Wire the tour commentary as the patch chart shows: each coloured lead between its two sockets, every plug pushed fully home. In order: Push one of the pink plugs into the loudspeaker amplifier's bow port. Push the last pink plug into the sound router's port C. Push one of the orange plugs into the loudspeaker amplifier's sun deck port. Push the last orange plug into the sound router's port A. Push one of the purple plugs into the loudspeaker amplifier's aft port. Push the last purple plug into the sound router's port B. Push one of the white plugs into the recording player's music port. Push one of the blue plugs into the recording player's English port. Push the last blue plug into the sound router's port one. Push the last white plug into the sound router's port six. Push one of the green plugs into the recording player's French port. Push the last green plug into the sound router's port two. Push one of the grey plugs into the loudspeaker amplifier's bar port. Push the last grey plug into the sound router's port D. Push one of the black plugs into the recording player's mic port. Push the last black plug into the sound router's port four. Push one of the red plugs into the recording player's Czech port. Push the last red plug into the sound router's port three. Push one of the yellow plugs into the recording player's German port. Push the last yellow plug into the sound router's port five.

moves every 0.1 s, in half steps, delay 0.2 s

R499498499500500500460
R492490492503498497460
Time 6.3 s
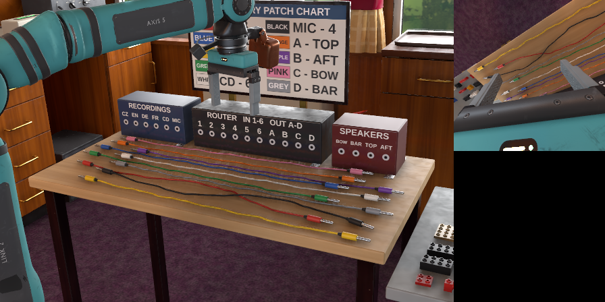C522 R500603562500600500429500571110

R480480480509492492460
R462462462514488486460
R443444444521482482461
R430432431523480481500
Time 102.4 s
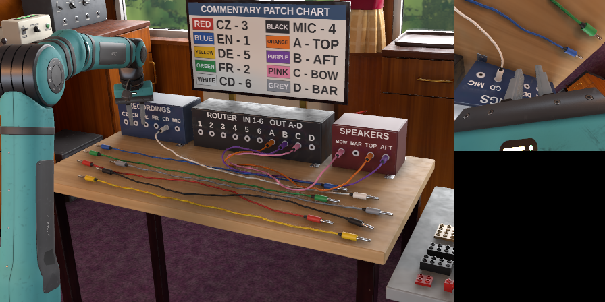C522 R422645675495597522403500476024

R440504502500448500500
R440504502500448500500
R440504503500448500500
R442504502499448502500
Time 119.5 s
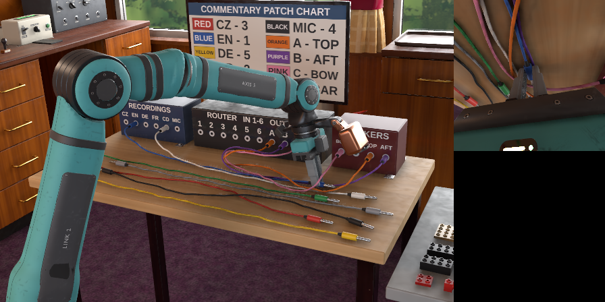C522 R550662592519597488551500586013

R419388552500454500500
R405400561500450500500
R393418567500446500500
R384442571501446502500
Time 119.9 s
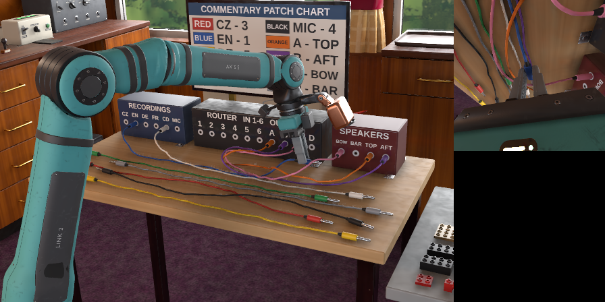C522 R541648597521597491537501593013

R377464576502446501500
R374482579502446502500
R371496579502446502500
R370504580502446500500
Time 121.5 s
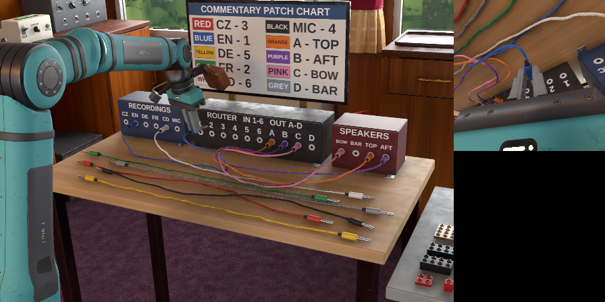C522 R468645649517597515429501570013

R499540547501460502500
R501522526501474502500
hold
hold
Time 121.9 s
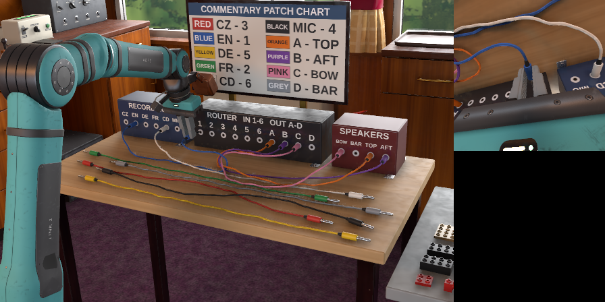C522 R465653659512597519414501550013

hold
hold
hold
hold
R501498497
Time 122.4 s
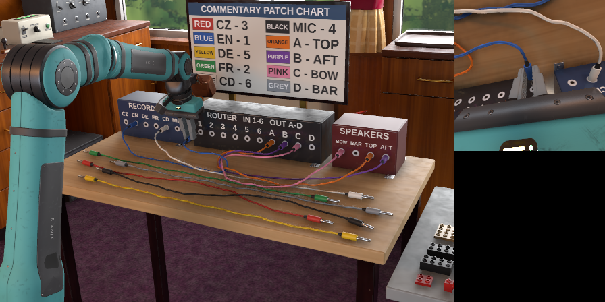C522 R465654660511598519412500547013

R502498495
hold
hold
R501496497
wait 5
R503496501
R505496504
R507496510
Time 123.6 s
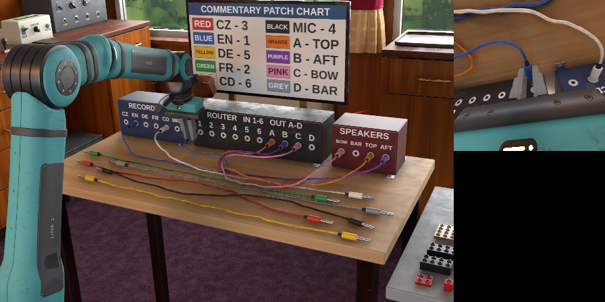C522 R466654660511598519412500547013

R507496512
R508496514
R508496514
R508496516
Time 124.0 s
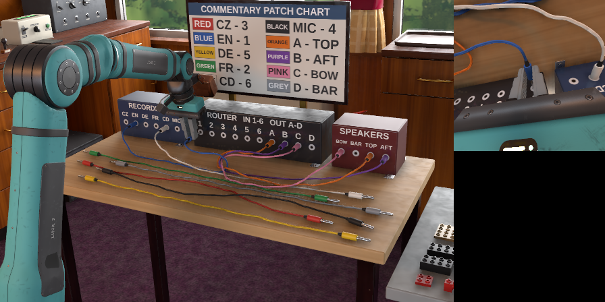C522 R467654662511598519412500547013

R511498517
R510498519
R512498518
R512498523
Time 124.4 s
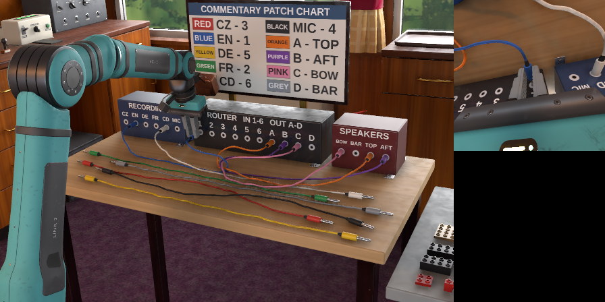C522 R468654664511598519412501547013

R512498523
R511498521
R512498523
hold
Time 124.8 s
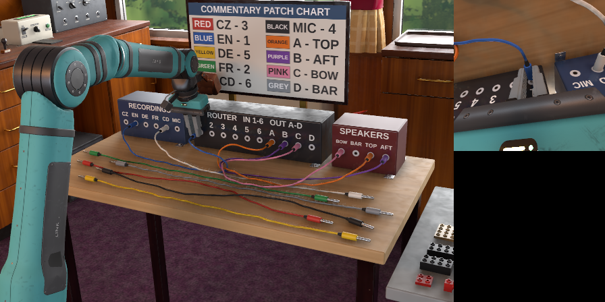C522 R469654667510598518412500547013

hold
hold
hold
R502498504
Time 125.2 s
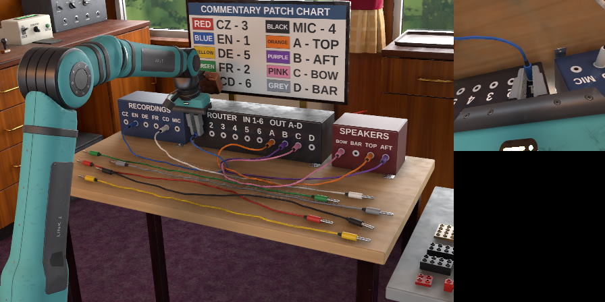C522 R470654669510598518412501547013

R501498502504500498511
R500498500
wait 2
R498492492
R492480481
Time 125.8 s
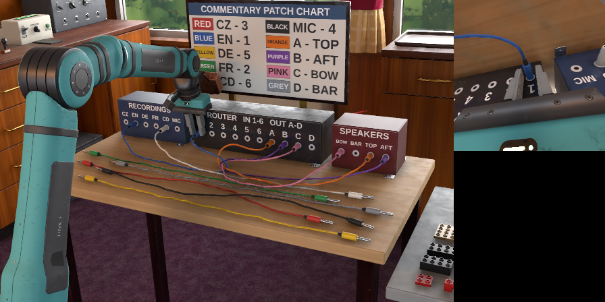C522 R470654669511598519412501547024

R487466464
R493446431501508502500
R510436404501518502500
R544444388500532500500
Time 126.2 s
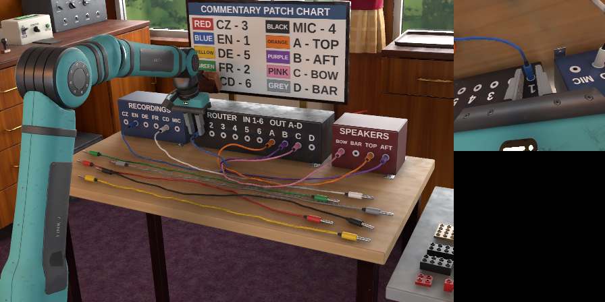C522 R469652667511597519412501547024

R575460386500540500500
R602478391500544500500
R617490395500546500500
R622494397499546498500
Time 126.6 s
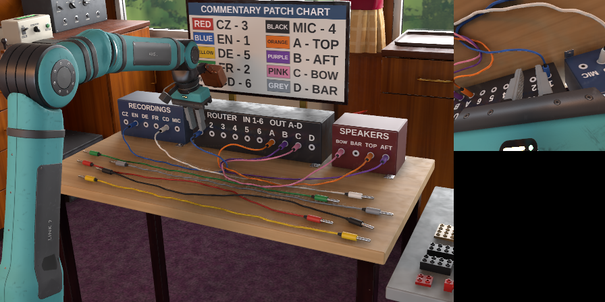C522 R475644651513597518420500560024

R624496399499546499500
R625498398499546499500
R625498399498546499500
R625498399498548499500
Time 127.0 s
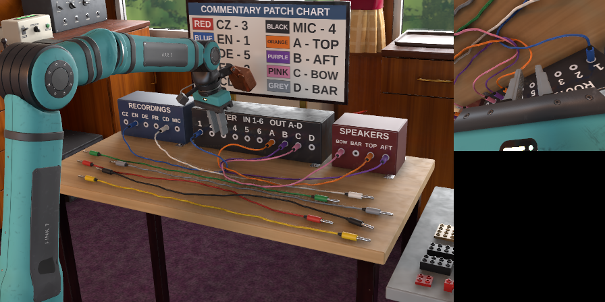C522 R493643636517597515437500577024

R626498399498548499500
R626498400499548497500
R625498400499546497500
R624498399499546497500
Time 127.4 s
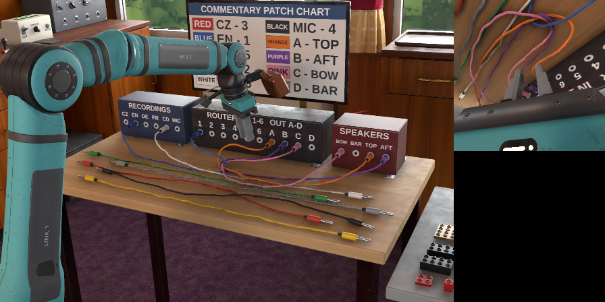C522 R512643621520598510458500591024

R624496398498546499500
R626498400500546500500
R626498400500548500500
R624502401498548498500
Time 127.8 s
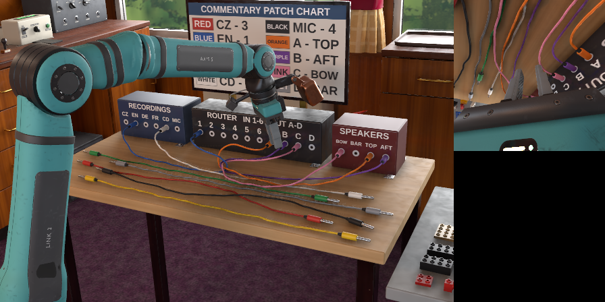C522 R531643606522597505481500598024

R623504400498548498500
R622508401498546498500
R620516401498546498500
R609518411500546498500
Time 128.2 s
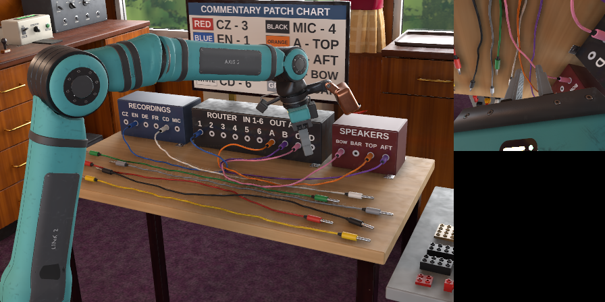C522 R547643593522597500502500600024

R594520422500546498500
R571516440500542498500
R551512457498534499500
R529508473497524499500
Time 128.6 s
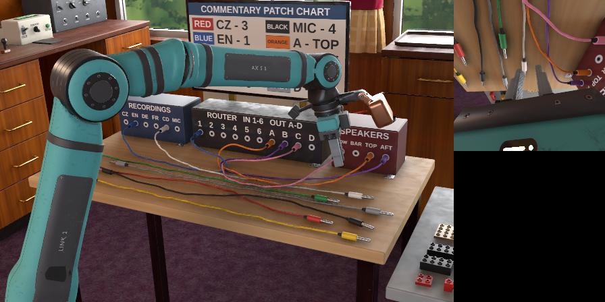C522 R564646579522597495526499597024

hold
hold
hold
hold
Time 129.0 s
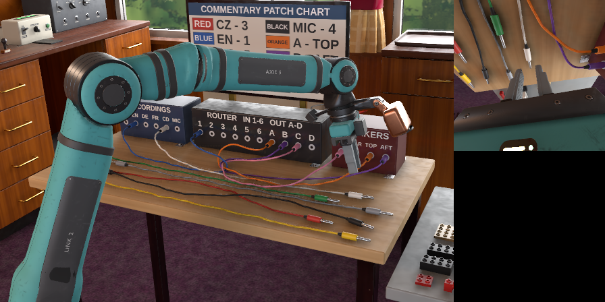C522 R571648574521597491541500591024

hold
hold
R496496502
R495496502
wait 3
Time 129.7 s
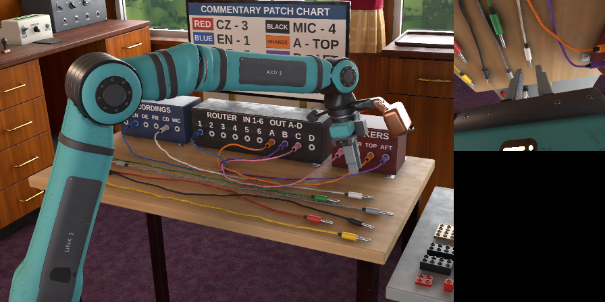C522 R571648574521597490541500591024

R498498501
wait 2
R498522501500502500497
R497546499500504500500
R497570499500506500500
R499574498500508500500
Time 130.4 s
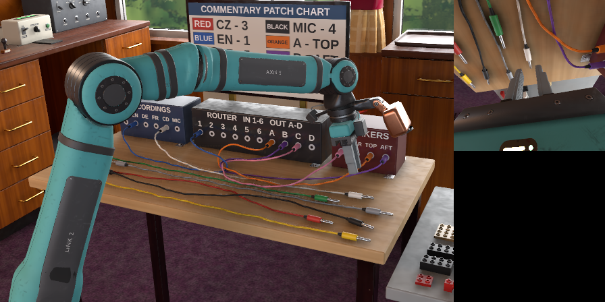C522 R571649574521597490542500591021

R497564499
R497548499500504500495
R497530499
R497518499
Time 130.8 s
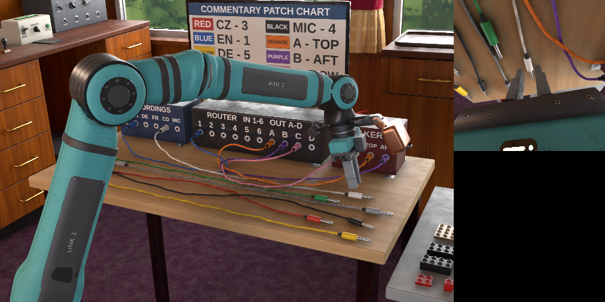C522 R571659574520597489545500590021

R498512501
R498508501
hold
hold
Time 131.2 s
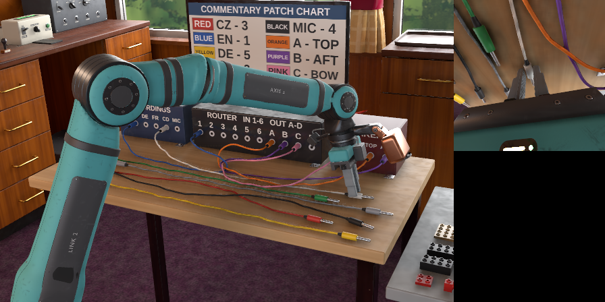C522 R571664574520597489545500589016

hold
R497498499500500500484
hold
hold
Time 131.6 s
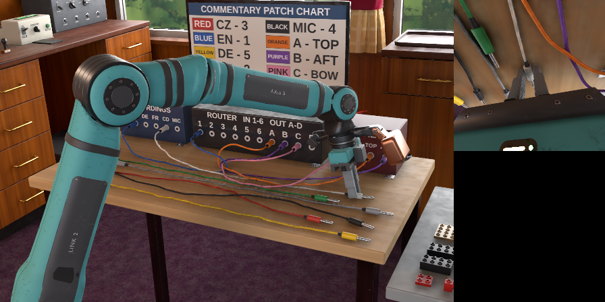C522 R571665574520597489545500589016

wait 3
R489482505
R481464512500498500500
R469438523502490499500
R458418532502478499500
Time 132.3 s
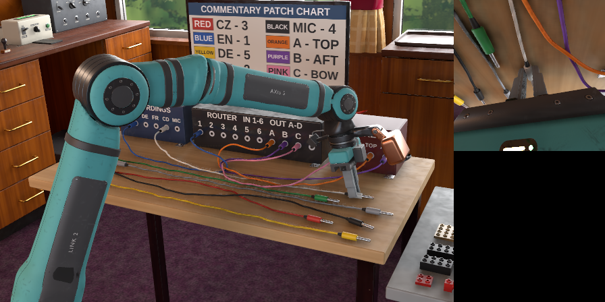C522 R570663574520597489545501589013

R447408542500466500500
R438408548500456500500
R429418555500452500500
R421428560500448500500
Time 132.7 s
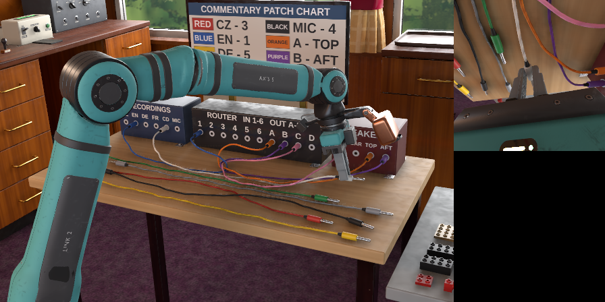C522 R564651580522597492532500595013

R412444565500448500500
R406460569500448500500
R402478571502448500500
R400490572502448502500
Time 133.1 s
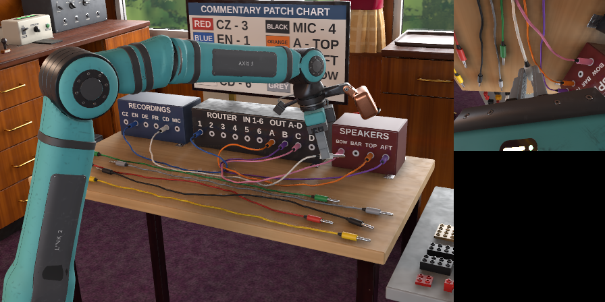C522 R553643588523597497509501600013

R399498571502448502500
R398502570502448502500
R398502571502448500500
R398504571502448500500
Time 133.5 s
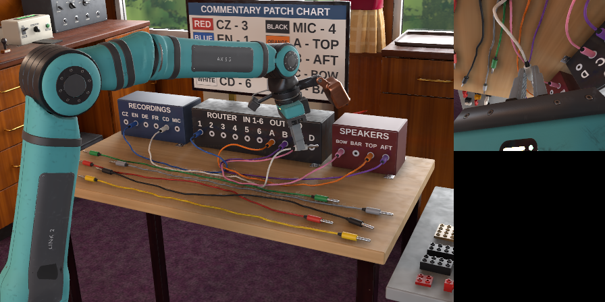C522 R539641599522597504482501598013

R399506572500448500500
R402508574500448500500
R407516579500448500500
R416522584502448501500
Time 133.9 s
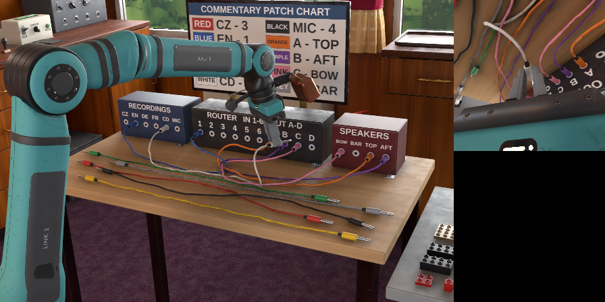C522 R524642610521597510455501590013

R432532592501448503500
R449540597500448503500
R473546590502448501500
R490546579501450501500
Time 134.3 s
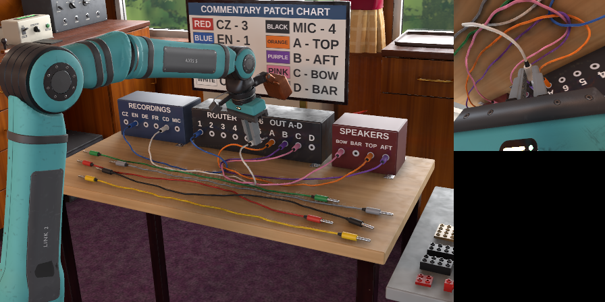C522 R511646623517597515433501574013

R501536558501454501500
R505526542501462502500
R504516524500474500500
hold
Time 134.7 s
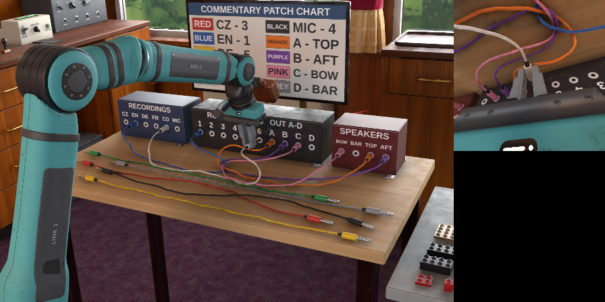C522 R509652635512598518416500554013

hold
hold
hold
hold
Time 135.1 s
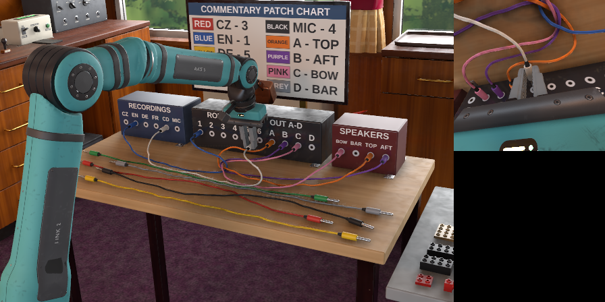C522 R510654637511598519412500547013

hold
R501496497
hold
R502496495
R500498496
hold
R499498498
hold
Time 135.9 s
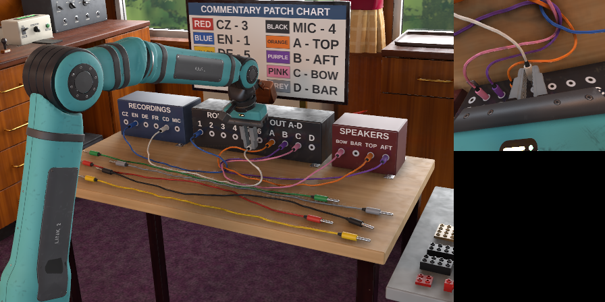C522 R510654637511598519412500547013

hold
R502496504
R504496507
R506496511
R507496512
R507498514
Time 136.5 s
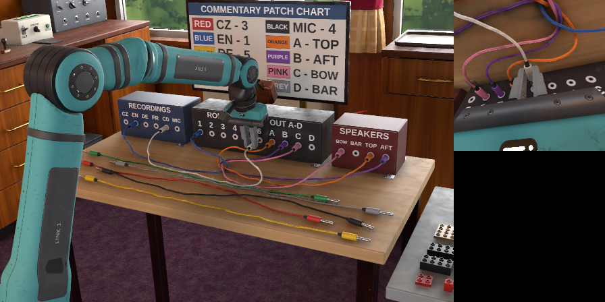C522 R510654638511598519412500547013

R508498516
R509498518
R510498519
R510496519
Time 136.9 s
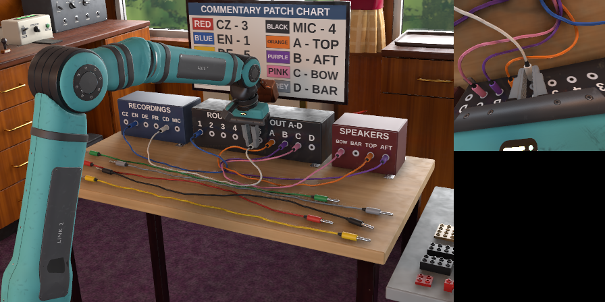C522 R512654640511598519412500547013

R510498519
R512498523
R511498521
R512498523
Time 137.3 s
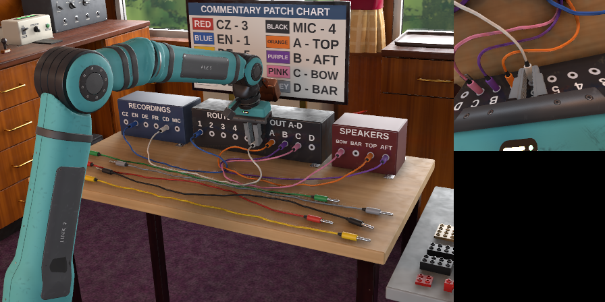C522 R513654643510598519412501547013

R511498521
R508498516
hold
hold
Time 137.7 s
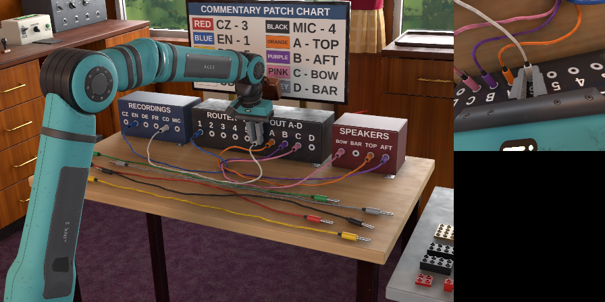C522 R514654645510598518412501547013

hold
R503498505
R501498502505500497511
hold
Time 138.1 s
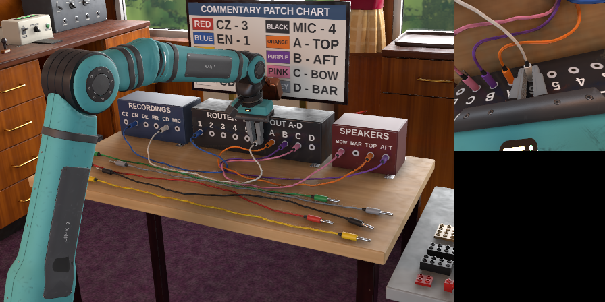C522 R514654645510598517412500547013

hold
hold
R496492493
R490482481
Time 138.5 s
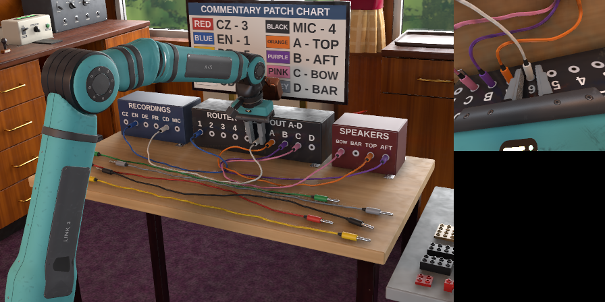C522 R515654646511598519412500547024

R479466468500498500500
R449448455500490500500
R419436450500478500500
R387446468500466500500
